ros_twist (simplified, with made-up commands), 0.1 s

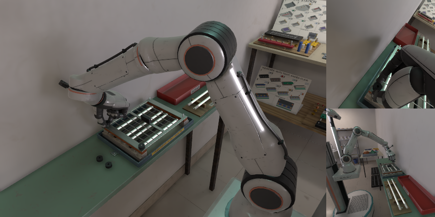R 693 5 938, 20 3 -98, 13 -99 -1, 6, tips 21 45 176, 23 84 178, 9 62 98, -14 58 88, -30 57 79. Base. Camera 2 470 1570, 53 -62 -58, -77 -64 -2

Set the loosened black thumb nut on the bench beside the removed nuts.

twist: {linear: {x: -0.003, y: -0.007, z: 0.002}, angular: {x: -0.01, y: 0.01, z: 0.49}}
gripper: {position: 0.000}
thumb: {thumb_x: 0.000, thumb_y: 0.000, thumb_z: 0.000}
index: {index_x: 0.000, index_y: 0.000, index_z: 0.000}
middle: {middle_x: 0.000, middle_y: 0.002, middle_z: -0.017}
ring: {ring_x: 0.001, ring_y: 0.010, ring_z: -0.023}
little: {little_x: -0.008, little_y: 0.005, little_z: -0.014}
cmd_vel: {linear: {x: 0.000, y: 0.000}, angular: {z: 0.00}}
